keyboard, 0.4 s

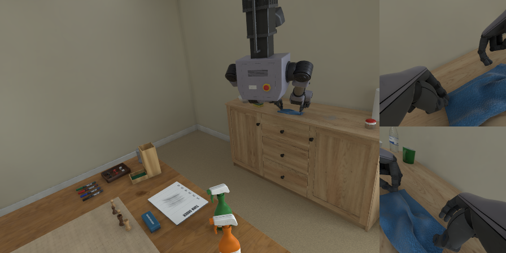R 870 860 2040, -18 97 18, 52 -6 85, 37, tips 15 21 124, 23 73 125, 5 73 125, -11 40 66, -27 38 59. L 739 862 2161, 36 93 3, -73 30 -62, 0, tips 13 -42 124, 20 -48 125, 5 -49 126, -12 -43 56, -28 -40 51. Base. Camera 1737, -6 39 92, 99 16 0

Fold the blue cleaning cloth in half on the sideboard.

R> a1 f7 l1
